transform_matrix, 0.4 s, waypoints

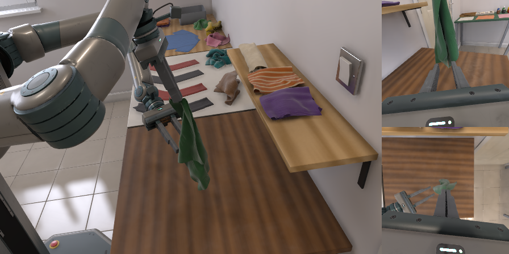R 632 -91 1142, 27 -5 -96, -17 -99 0, 2. L 625 -12 918, 40 -84 -37, -90 -43 0, 36. Base. Camera 643 -810 1528, 2 83 -56, 99 -10 -11
right matrix: 0.948 -0.166 0.271 0.632 -0.159 -0.986 -0.049 -0.091 0.275 0.003 -0.961 1.142; gripper: 0.002
left matrix: 0.159 -0.901 0.405 0.625 -0.334 -0.435 -0.836 -0.012 0.929 -0.002 -0.369 0.918; gripper: 0.036
base: 0.000 0.000 0.000

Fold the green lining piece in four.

right matrix: 0.948 -0.167 0.271 0.632 -0.160 -0.986 -0.049 -0.091 0.275 0.003 -0.961 1.142; gripper: 0.000
left matrix: 0.161 -0.901 0.404 0.636 -0.333 -0.435 -0.837 -0.036 0.929 0.000 -0.370 0.907; gripper: 0.033
